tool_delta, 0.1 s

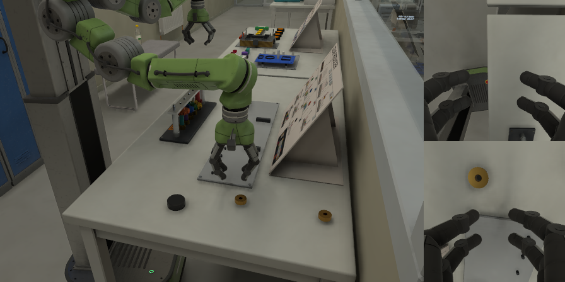R 44 493 719, -1 100 1, -99 -1 13, 36, tips 18 -26 146, 18 26 146, -18 26 147, -18 -26 147. L -66 374 1573, 0 100 0, 95 0 -31, 59, tips 18 38 138, 18 -37 138, -18 -38 138, -18 38 138. Base. Camera 544, -1 49 87, 100 3 0

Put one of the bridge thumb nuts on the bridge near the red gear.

R528485507501501498499t500500500i500500500m500500500r500500500 L500500500500500500501t500501500i500500500m500500500r500500500 B500500500
